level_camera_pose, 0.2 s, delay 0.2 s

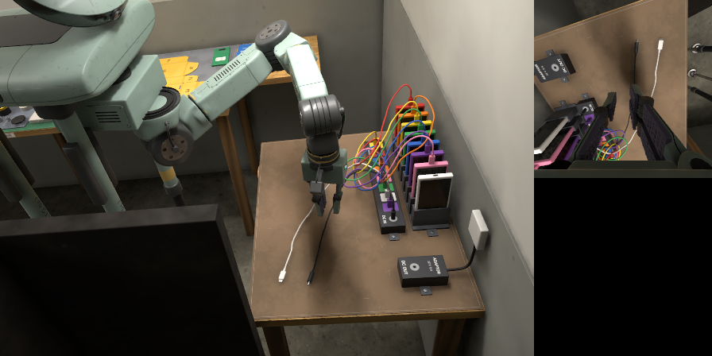R 32 725 707, 2 100 4, -95 1 30, 21. Base. Camera 1665, -10 66 75, 99 15 0
R508681427502600504405501530021 B500500500

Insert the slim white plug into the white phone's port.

R490698424501600501405500532021
